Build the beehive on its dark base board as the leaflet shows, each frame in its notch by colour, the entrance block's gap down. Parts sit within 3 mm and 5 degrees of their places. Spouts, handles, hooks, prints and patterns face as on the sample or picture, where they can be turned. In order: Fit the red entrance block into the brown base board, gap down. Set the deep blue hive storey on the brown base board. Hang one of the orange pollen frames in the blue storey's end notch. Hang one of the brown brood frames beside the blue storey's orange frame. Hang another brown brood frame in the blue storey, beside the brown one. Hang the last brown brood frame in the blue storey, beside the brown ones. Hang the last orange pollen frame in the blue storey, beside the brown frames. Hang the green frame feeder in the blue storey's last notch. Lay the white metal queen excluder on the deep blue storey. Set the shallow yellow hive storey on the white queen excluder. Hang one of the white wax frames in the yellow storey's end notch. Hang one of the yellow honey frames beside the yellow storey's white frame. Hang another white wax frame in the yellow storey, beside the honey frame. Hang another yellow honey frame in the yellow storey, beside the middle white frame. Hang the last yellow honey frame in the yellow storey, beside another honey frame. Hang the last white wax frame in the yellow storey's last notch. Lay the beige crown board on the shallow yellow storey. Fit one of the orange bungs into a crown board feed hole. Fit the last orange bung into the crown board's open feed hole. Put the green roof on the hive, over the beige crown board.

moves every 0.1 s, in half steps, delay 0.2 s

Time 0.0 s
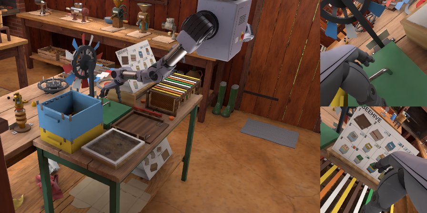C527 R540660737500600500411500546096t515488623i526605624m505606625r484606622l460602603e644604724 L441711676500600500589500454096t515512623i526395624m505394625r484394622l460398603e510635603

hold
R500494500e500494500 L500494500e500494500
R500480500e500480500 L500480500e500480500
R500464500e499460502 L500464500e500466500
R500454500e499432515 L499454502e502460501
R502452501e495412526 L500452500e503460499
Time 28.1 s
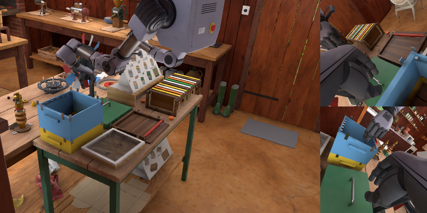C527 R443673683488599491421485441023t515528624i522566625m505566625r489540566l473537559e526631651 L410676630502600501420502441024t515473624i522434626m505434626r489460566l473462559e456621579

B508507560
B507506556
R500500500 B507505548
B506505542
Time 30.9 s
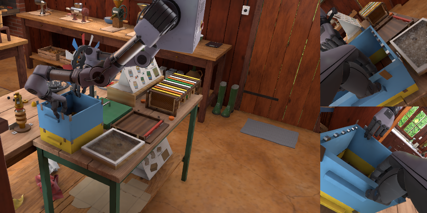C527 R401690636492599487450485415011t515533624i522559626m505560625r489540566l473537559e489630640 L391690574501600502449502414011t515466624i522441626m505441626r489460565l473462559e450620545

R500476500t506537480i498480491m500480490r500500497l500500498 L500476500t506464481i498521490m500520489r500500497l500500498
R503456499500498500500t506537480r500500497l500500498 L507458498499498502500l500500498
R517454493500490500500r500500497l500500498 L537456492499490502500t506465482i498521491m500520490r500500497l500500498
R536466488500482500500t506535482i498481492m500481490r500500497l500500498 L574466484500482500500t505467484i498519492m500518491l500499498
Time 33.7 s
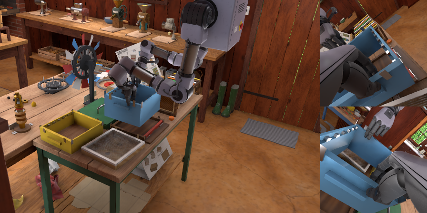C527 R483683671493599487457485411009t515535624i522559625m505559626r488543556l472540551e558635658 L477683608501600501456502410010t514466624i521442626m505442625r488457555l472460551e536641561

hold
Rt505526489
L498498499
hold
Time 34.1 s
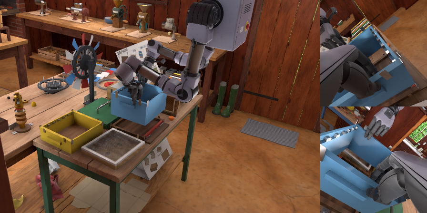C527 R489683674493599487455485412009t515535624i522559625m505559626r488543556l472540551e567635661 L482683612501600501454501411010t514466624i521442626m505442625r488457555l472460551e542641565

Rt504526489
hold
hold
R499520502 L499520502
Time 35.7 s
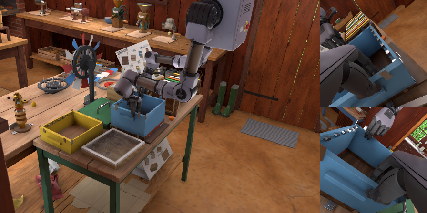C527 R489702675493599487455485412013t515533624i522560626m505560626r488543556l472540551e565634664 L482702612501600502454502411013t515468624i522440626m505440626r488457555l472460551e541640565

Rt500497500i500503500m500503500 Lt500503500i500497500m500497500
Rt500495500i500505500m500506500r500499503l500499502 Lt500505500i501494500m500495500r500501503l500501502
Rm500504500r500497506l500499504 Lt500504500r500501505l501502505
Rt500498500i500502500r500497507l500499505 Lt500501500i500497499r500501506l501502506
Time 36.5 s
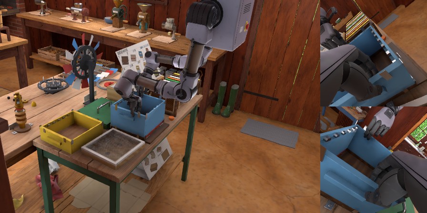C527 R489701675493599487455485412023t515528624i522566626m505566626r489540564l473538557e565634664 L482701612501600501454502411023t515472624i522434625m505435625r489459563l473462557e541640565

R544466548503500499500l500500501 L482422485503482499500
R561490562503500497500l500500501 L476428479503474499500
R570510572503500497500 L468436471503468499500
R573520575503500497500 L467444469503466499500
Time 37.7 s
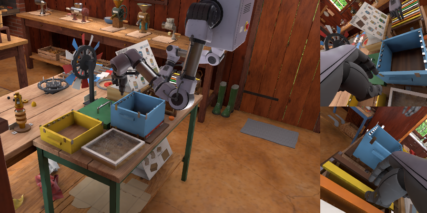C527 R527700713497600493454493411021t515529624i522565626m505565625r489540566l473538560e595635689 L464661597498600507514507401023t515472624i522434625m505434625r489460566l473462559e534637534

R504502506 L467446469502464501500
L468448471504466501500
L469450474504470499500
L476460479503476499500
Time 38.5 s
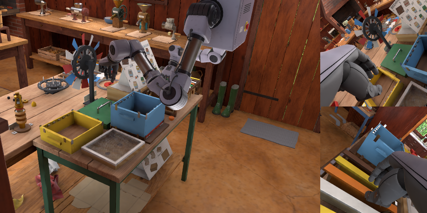C527 R530701717497600493454493411021t515529624i522565626m505565625r489540566l473538560e598633692 L452641585495599508555510417023t515472624i522434625m505434625r489460566l473462559e524624512

R501500498
hold
hold
R500516500
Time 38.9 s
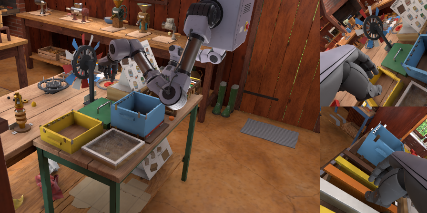C527 R530701717497600494454493411021t515529624i522565626m505565625r489540566l473538560e598633692 L451640585495600508555510417023t515472624i522434625m505434625r489460566l473462559e524624512

R500530500
R500532500
R500524500503498499500t500502500i500497500m500499500
R499514502t500505500i499494500m500496500
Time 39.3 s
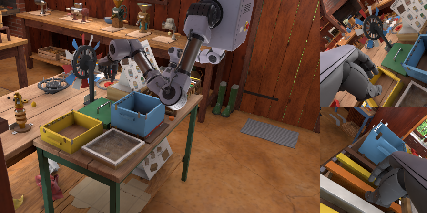C527 R530706717497600493454493411021t515529624i522565626m505565625r489540566l473538560e596633692 L452640585495600508555510417023t515472624i522434625m505434625r489460566l473462559e524624512

R500506500500500500500i499494500m500496500
R500504500t500505500i500499500m500496501
Rt501506498i500495498m500499499
Rt502518494i499489496m500494497r500500497l500500498
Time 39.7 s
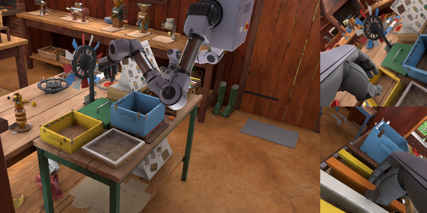C527 R530708717497600494455493411015t515531625i522561626m505562625r489540566l473538560e594633692 L452640585495600508555510417023t515472624i522434625m505434625r489460566l473462559e524624512

Rt503528488i499484494m500489494
R500498500t503530487i499483494m500488494r500500497l500500497
R501478498i499482493m500487494r500500497
R500452500l500500498
R499428502t504529487r500500497l500500498
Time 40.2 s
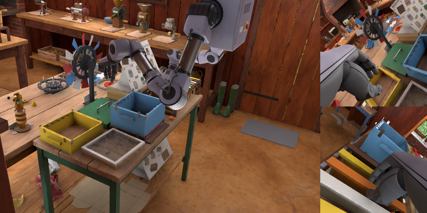C527 R530708717497600494455493411012t515534624i522561626m505561624r489540563l473538557e594633692 L452640585495600508555510417023t515472624i522434625m505434625r489460566l473462559e524624512

R499410502t505529487r500501497l500500498
R500402500
R499404497r500501497l500501498
R487406489498504499500
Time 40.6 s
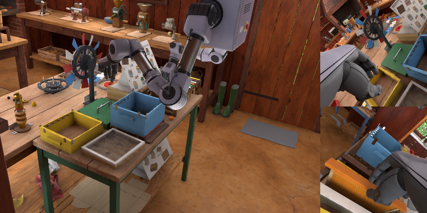C527 R530693717497600494455494411012t514534624i522560626m505561624r489541559l473538555e601632694 L452640585495600508555510417023t515472624i522434625m505434625r489460566l473462559e524624512

R474414478498510499500
R454430462500518500500r500501499l500501498 L500500500
R439448451500522500500
R432456446497522501500
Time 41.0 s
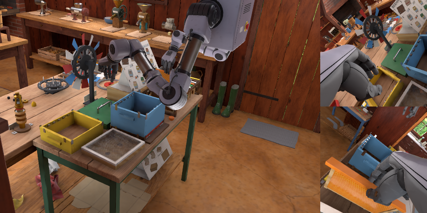C527 R527673714497600494452494413012t514534624i522560626m505561624r488541556l473539553e606630698 L452640585495600508555510417023t515472624i522434625m505434625r489460566l473462559e524624512

R437460450497522501500
R452468462500518500500
R467478473500512500500
R482488485
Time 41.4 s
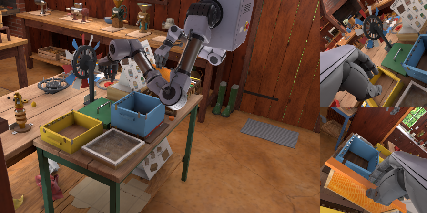C527 R514663703496600494437493422012t514534624i522560626m505561624r488542556l472539551e596635688 L452640585495600508555510417023t515472624i522434625m505434625r489460566l473462559e524624512

hold
hold
hold
B499501505
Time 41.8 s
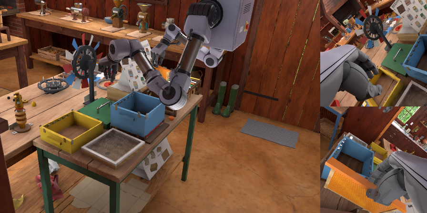C527 R509660699496600494433493426012t514534624i522560626m505561624r488542556l472539551e591636683 L452640585495600508555510417023t515472624i522434625m505434625r489460566l473462559e524624512

B494505518
B487509536
B480513551
R501500498 B477514559
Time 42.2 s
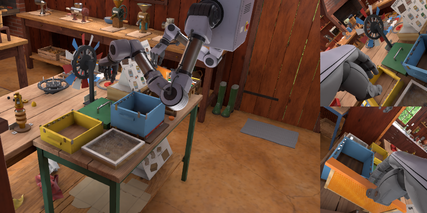C527 R508660697496600495435493424012t514534624i522560626m505561624r488542556l472539551e590636682 L452640582495600508557510418023t515472624i522434625m505434625r489460566l473462559e526624510

B477514560
B480512554
B485509539
B492506522
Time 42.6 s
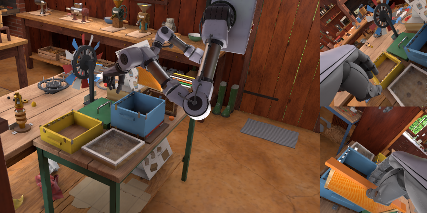C527 R499660674497600494449493414012t514534624i522560626m505561624r488542556l472539551e582636673 L464640551494600507570510429023t515472624i522434625m505434625r489460566l473462559e548624492

hold
hold
hold
hold
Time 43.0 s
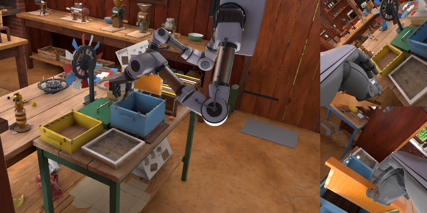C527 R496660662497600494456493411012t514534624i522560626m505561624r488542556l472539551e579636668 L471640537493600507575510435023t515472624i522434625m505434625r489460566l473462559e560624485

Rt506529488m500486494r500501500l500501500
hold
hold
R501524503498502499500
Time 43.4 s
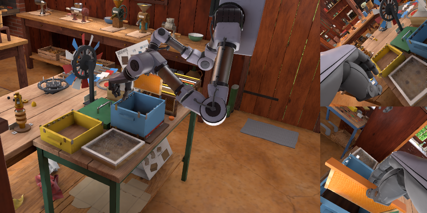C527 R496660663497600494455493411012t515534624i522560626m505561624r488543556l472540551e579636669 L470640538493600507575510434023t515472624i522434625m505434625r489460566l473462559e559624486

R501550504497504497500
R501574504
R499592502
R500598500
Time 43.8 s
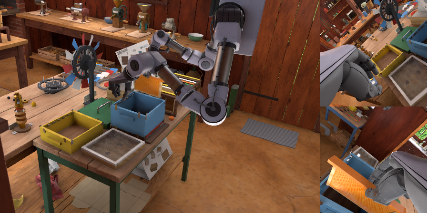C527 R496665663498600492454492412012t516533624i522560626m505560624r488543556l472540551e580637668 L470640538493600507575510434023t515472624i522434625m505434625r489460566l473462559e559624486

R500594500t503530487m500488494
R500580500
R500562500
R498540499
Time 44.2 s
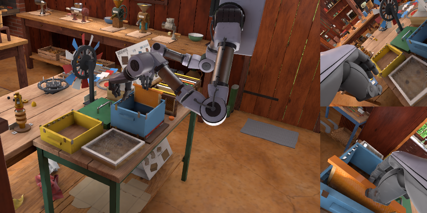C527 R496686664499600492454492412012t516533624i522560626m505560624r488543556l472540551e580638664 L470640538493600506575510434023t515472624i522434625m505434625r489460566l473462559e559624486

R500522500t502523491i499487495m500491496
R500508500t501508498i500495499m500497499
Rt500499500i500501500m500501500
hold
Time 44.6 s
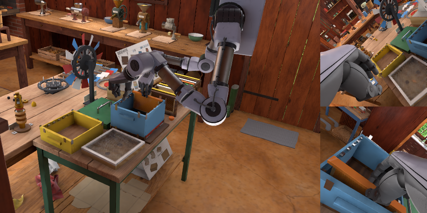C527 R496696664499600492454492412012t516533624i522560626m505560624r488543556l472540551e579638662 L470640538493600507575510435023t515472624i522434625m505434625r489460566l473462559e559624486

Ri500501500
Rt500499500m500500499
Rt500497500i500503500m500503500r500498504l500499503
R503500499t499502500i500498499m500500501r501497510l501497508
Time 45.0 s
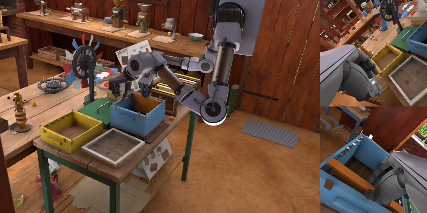C527 R496696663499600492454492412015t516532624i522562626m505561625r488543556l472540551e579638662 L470640538493600507575510434023t515472624i522434625m505434625r489460566l473462559e559624486

R517496489502500501500t499504499i500496499
R531494479504500499500t500512497i499492498m500495499r500499504l500499503
R542496472504500499500t502520493i499489497m500491496r500500497l500501498
R540500472504500501500t500497501i500502500m500500501r500500501l500500501
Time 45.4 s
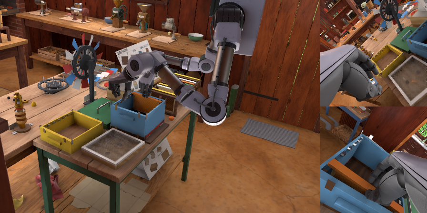C527 R497696663498600493454493412014t515533624i522561625m505562625r489540564l473537558e580638661 L470640538493600507575510434023t515472624i522434625m505434625r489460566l473462559e559624486

R528508480504500501500t499491503m500503502
R512514491
R504512499t500494502i500502501
R504508506
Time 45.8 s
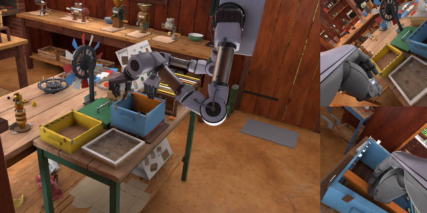C527 R505696658498600496454496411005t515538623i521559624m505559625r489540565l473537559e589640656 L470640538493600507575509434023t515472624i522434625m505434625r489460566l473462559e559624486

R502504507t500498501
R502502505
R501504503t500498500
R500506500t500496500i500501500m500501500
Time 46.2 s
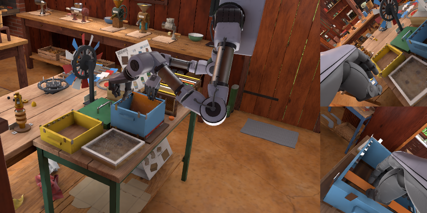C527 R506698658498600496454496411012t515534624i522561625m505560625r489540566l473537559e590640656 L470640538493600507575510434023t515472624i522434625m505434625r489460566l473462559e559624486

R501498498t500492500i500503500m500503500
R501488498t500491501
R500488500t500492501
hold
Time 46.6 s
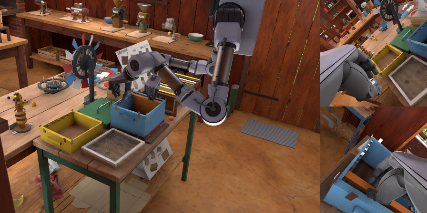C527 R506698658498600496454496411013t515533624i522562625m505561625r489540566l473537559e590640656 L470640538493600507575510434023t515472624i522434625m505434625r489460566l473462559e559624486

Rt499500500
R500500500t500503500
Rt500504500
hold
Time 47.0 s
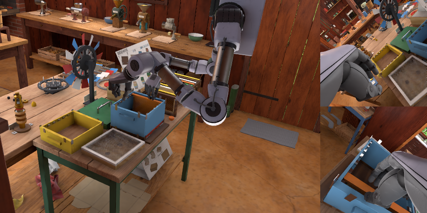C527 R506696658498600496454496411022t515526625i522564625m505563625r489540566l473537559e590640656 L470640538493600507575510434023t515472624i522434625m505434625r489460566l473462559e559624486

hold
hold
hold
hold
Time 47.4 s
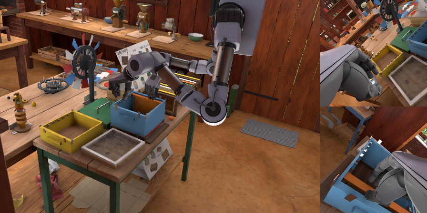C527 R506696658498600496454496411018t515530625i522564625m505563625r489540566l473537559e590640656 L470640538493600507575510434023t515472624i522434625m505434625r489460566l473462559e559624486

hold
R502480505t500499500i500501500m500502500
R507464515
R518476545498500499500i500501500
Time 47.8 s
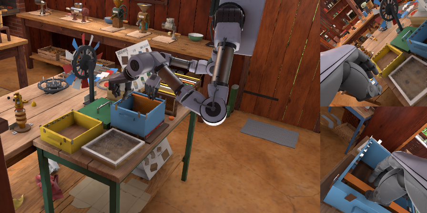C527 R506696658498600496454496411018t515530625i522564625m505563625r489540566l473537559e590640656 L470640538493600507575510434023t515472624i522434625m505434625r489460566l473462559e559624486

R527502571497500501500
R532516588497500501500
R532524588495500502500
R534528589495500502500
